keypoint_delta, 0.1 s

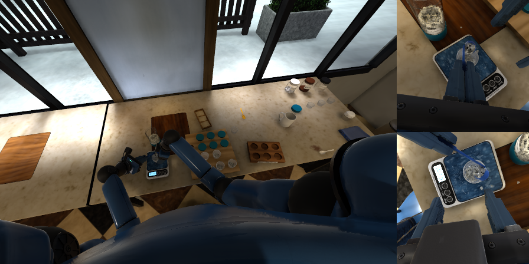R -214 763 329, -42 91 0, 0 0 100, 66. L -307 770 315, 34 71 61, 83 7 -55, 6. Base. Head -10 57. Camera 923, 0 84 54, 100 0 0

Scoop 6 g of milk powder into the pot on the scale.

R500500500 L485538478514460529522462522 B500500500 E500500
